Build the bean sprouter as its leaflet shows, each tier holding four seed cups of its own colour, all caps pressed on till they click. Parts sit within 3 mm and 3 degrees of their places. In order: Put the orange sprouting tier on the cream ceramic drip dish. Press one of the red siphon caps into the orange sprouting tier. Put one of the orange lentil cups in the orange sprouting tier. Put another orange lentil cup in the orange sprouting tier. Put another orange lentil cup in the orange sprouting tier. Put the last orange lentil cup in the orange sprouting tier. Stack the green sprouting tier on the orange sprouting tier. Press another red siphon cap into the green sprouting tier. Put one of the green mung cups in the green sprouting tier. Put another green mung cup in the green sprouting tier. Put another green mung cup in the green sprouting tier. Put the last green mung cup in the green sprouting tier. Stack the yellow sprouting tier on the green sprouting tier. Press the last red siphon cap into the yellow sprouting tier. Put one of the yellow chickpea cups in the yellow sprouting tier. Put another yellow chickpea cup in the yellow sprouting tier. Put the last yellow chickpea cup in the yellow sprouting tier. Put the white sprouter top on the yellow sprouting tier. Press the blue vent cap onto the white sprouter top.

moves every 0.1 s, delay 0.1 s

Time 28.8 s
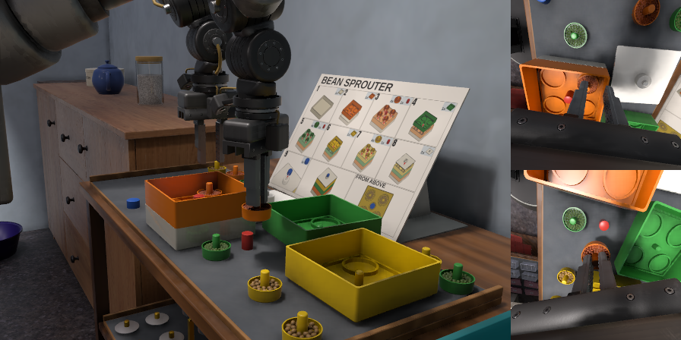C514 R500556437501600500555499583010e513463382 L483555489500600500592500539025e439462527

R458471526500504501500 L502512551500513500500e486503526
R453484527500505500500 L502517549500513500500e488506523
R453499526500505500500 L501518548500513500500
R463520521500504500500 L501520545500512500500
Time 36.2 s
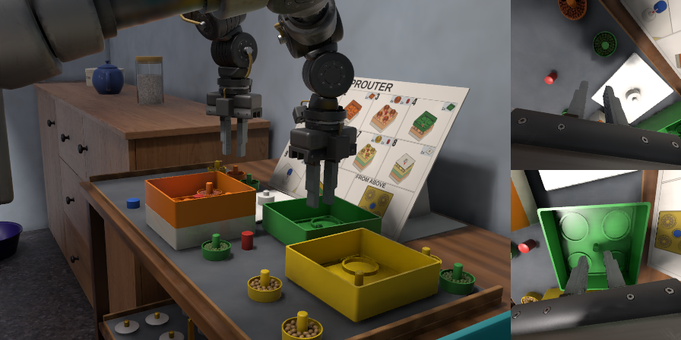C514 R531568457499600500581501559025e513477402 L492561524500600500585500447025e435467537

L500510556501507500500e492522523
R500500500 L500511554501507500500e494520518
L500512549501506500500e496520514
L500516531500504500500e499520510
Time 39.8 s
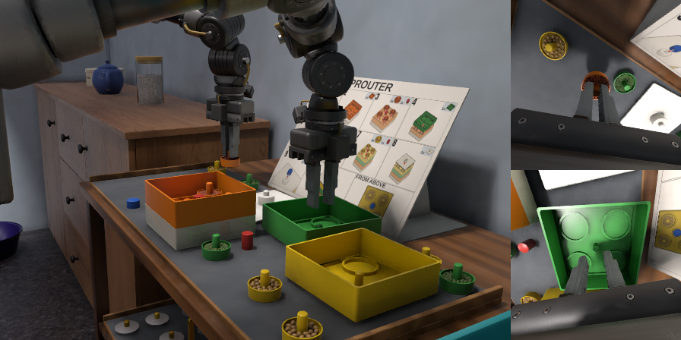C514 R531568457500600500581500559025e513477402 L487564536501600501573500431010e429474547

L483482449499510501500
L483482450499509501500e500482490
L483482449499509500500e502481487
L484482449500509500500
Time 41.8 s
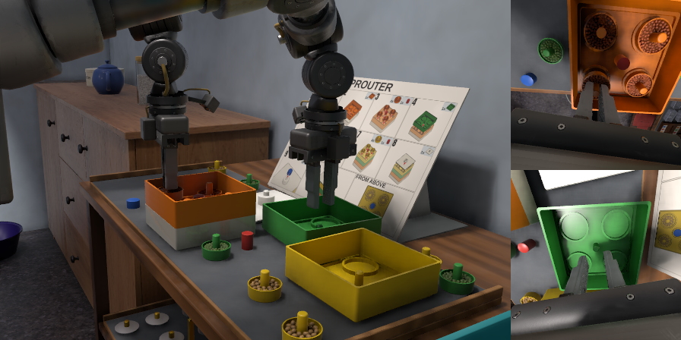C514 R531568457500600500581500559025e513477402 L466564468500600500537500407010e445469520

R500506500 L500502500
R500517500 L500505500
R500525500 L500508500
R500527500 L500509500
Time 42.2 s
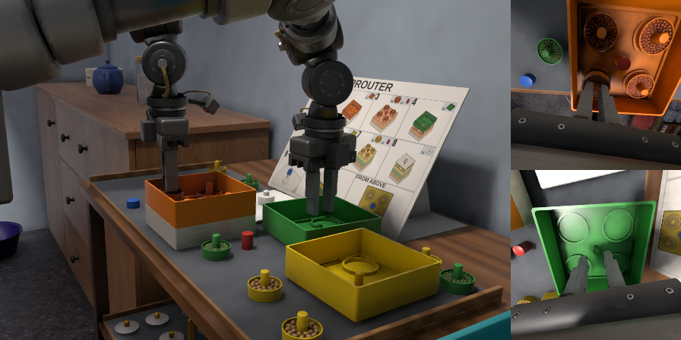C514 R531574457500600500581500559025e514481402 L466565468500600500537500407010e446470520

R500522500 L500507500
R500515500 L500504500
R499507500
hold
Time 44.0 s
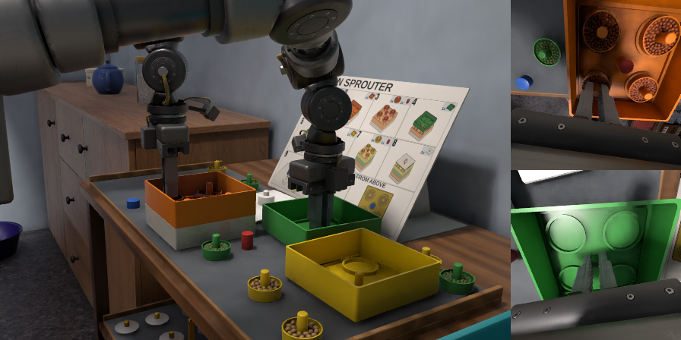C514 R531581457500600500581500559011e515486403 L466567468500600500537500407023e447472520

hold
L500500500
R500494500 L500496500
R500485500 L500488500
R497471501 L500477504500501500500
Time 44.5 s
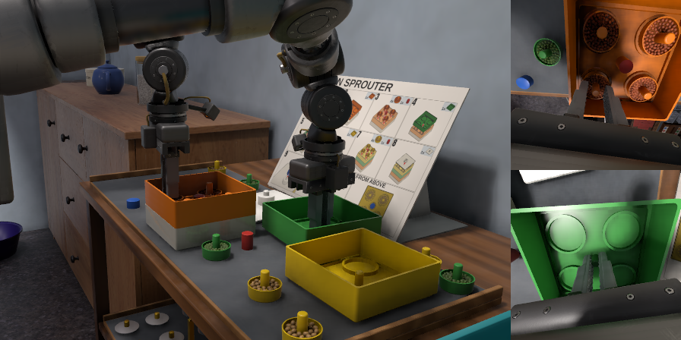C514 R531578457500600500581500559011e515484403 L466566468500600500537500407025e446471520

R492456501 L500465509500502500500
R488448501 L499467522500505500504
R485447502500499500500 L500481538500508500500e477484528
R475460504 L501495550500510500500
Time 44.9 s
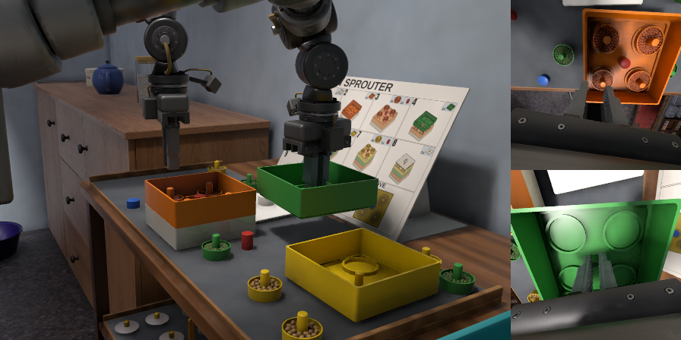C514 R526556457500600501580499560011e512471400 L466554479500600500529500404029e438462528

R461479507500498500500 L501503554500511500500
R450493509499498500500 L501509553500511500500
R444497509500498500500e490485510 L501515551501511500500
R442499509500498501500e488484513 L501518550501510500500
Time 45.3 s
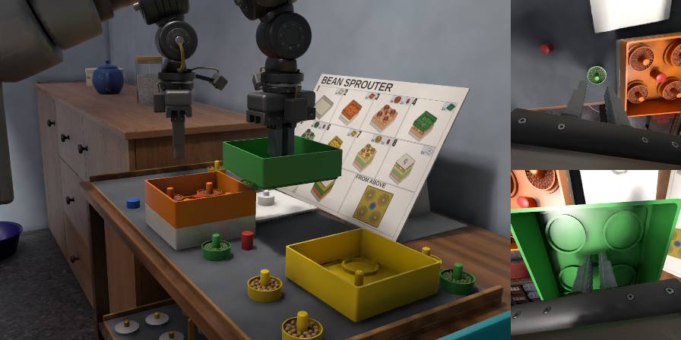C514 R508553461501600500579499562011e509465401 L466557499500600500515500401029e429465542

R441499508500497501500 L501518551500510500500
R443500509 L500520548500510500500
R448501508500498501500 L501523542501509500500
R459507506500498501500 L501524530501506500500
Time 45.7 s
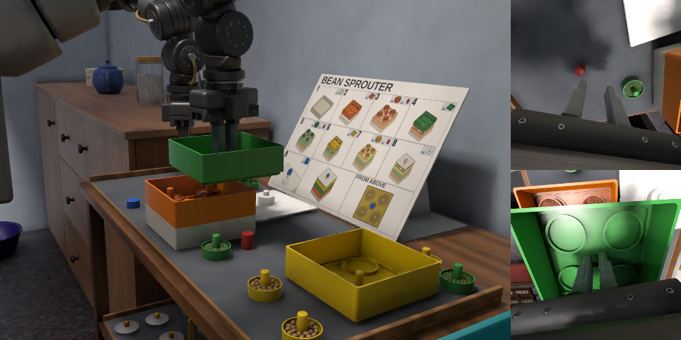C514 R485553464500600500577499564011e504462409 L466566518500600500501500400029e422471553

R477514503 L501521514
R491515501 L500516504500501500500e502507501
Le501502500
hold
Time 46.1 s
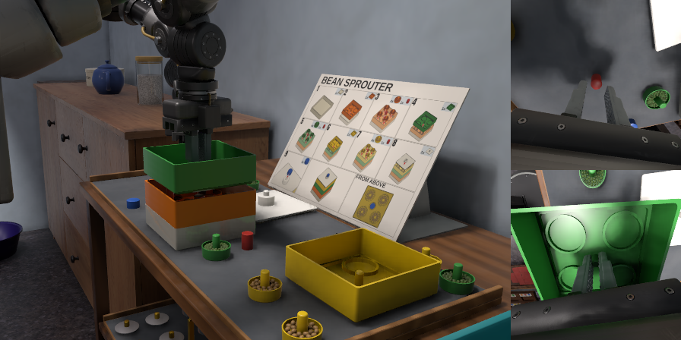C514 R479558465500600500576500565011e504465413 L467573522499600500498500400029e422475554

L500499499
hold
R500500500 L500501500
R500503499 L500507500
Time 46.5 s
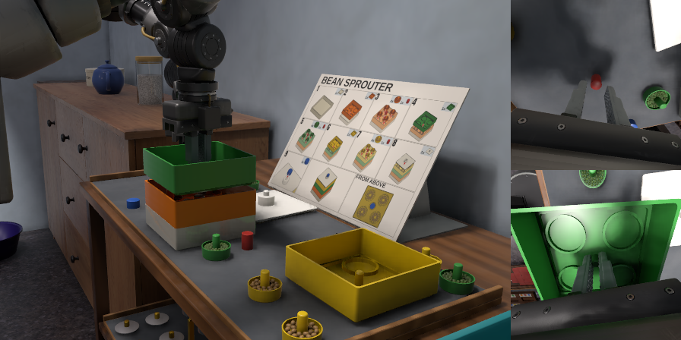C514 R479558465500600500576500565011e504465413 L467573522500600500498500400029e422475554

R500506499499500500500 L499513499
R500507500 L499516499
R500506500 L499515500
R500505500 L500510500
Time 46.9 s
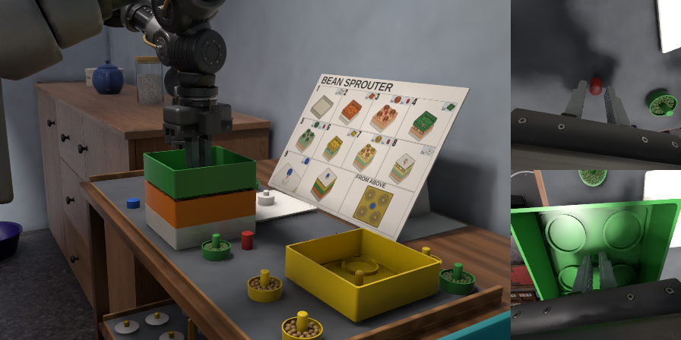C514 R479561464500600499576500565011e504467414 L466579522500600500498500400029e424480555

R500504499 L500506500
L500502500
hold
hold
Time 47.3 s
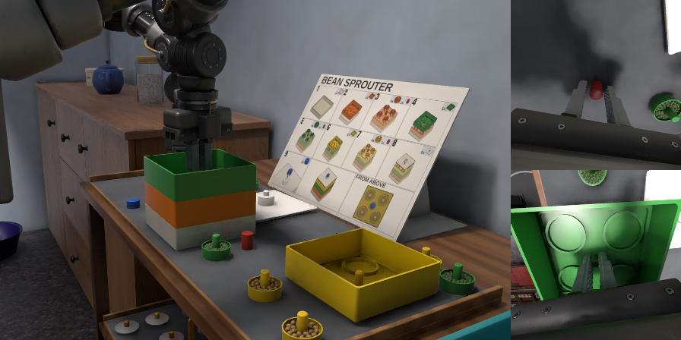C514 R479561464500600500576500565011e504467414 L466580522500600500498500400029e424481555

L500500500500500499471
hold
L500500500500500500500
hold
hold
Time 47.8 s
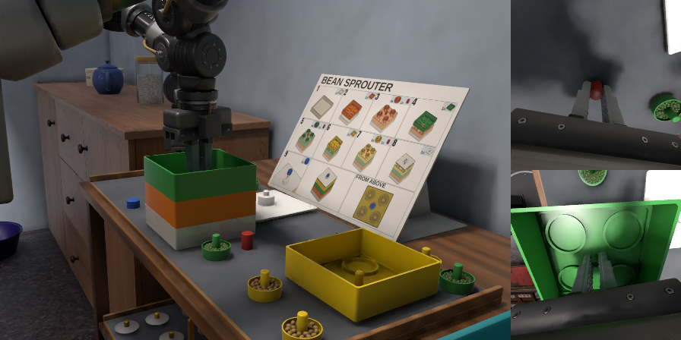C514 R479561464500600500576500565011e504467414 L466580522500600500498500400018e424481555

hold
R500500500
hold
hold
hold
R500500500500500500514
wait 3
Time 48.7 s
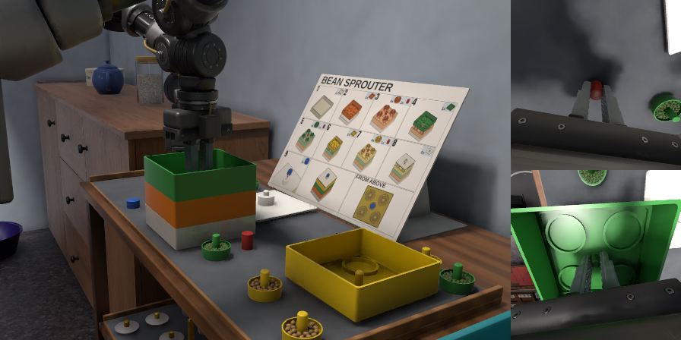C514 R479561464500600500576500565025e504467414 L466580522500600500498500400018e424481555

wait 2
R500497499 L500496499
R501489498 L500489498
R505480492500501500500 L501479492500502500500
R512471480500503500500 L504469479500504500500
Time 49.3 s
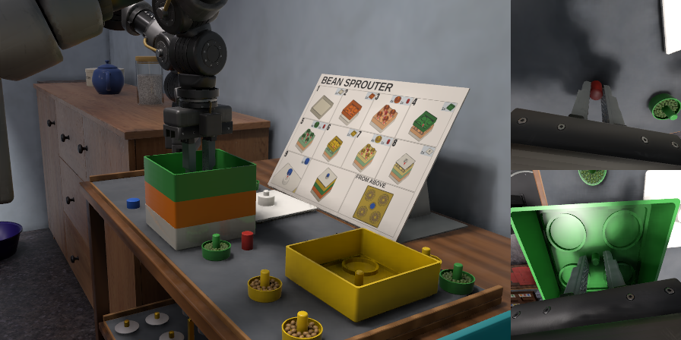C514 R480558464500600500576500565025e504465411 L466577522500600500498500400018e423478555

R520469467500504500500 L507463466500506500500
R527477457500504500500 L509461460501508500500
R531487453500505500500 L509462459501508501500
R532494452500506500500 L509462459500508501500
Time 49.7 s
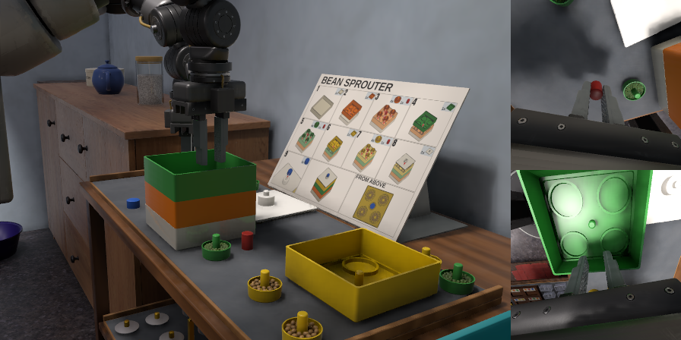C514 R488548450500600500580500561025e509459392 L469562508501600501489501401018e428467545

R531497453500505500500e508498447 L508463460499508500500e509472469
R531498453499505500500e500491448 L508464459499508500500
R530497453499505500500e497492450 L509470456500508500500
R530497453500506500500e497499450 L510484451500509500500
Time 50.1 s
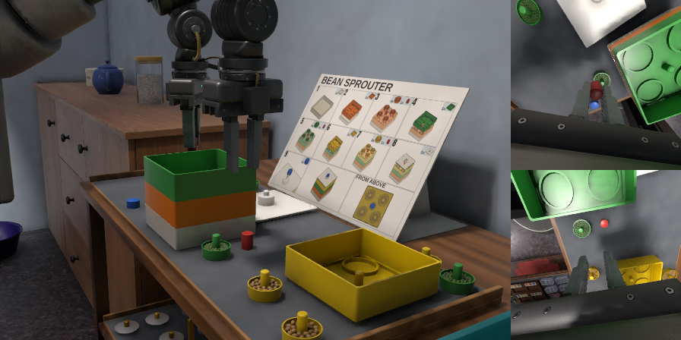C514 R502547430500600500584500554025e510457370 L473547491500600500478500403018e432457531

R529498457500505500500 L511498447500511500500
R523499467500504500500 L512511448500511500500
R514499480 L510518456500509500500
R506499492499501499500 L506519472499505500500
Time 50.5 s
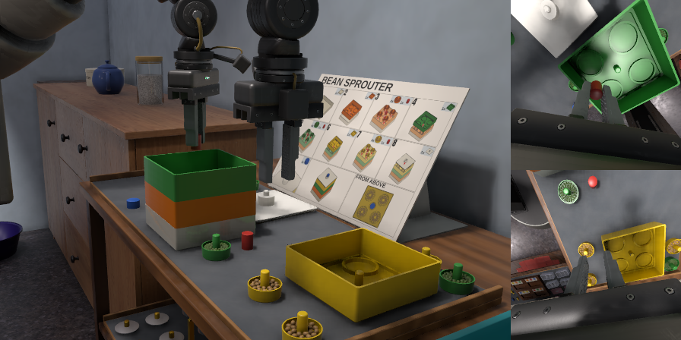C514 R512546415499600501587500549025e510459355 L478547470500600501463501407018e442458515

R501499499 L502515486499503500500
L500508496
hold
hold
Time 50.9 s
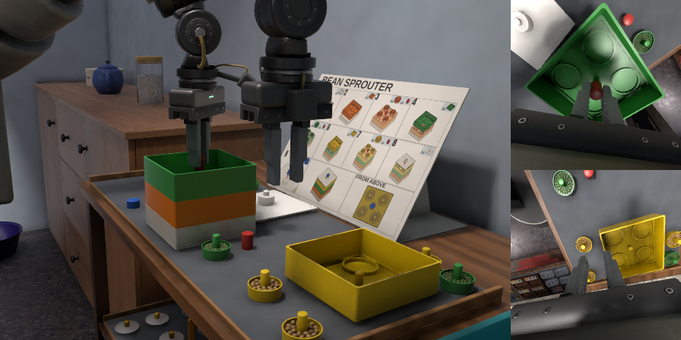C514 R513546414500600500588500548025e510459355 L479553465500600500460500408018e445461512

L500504500
L499509500
L499513501
L499515501
